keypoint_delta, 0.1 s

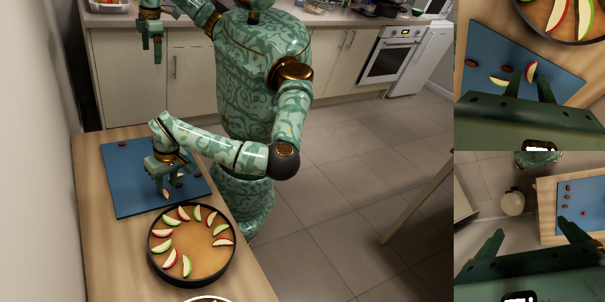R -207 433 987, 0 100 0, 51 0 -86, 110. L -90 653 572, 0 100 0, -76 0 -65, 32. Base. Camera 704, 9 65 76, 99 -14 0

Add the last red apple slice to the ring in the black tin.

R500500500 L501507500
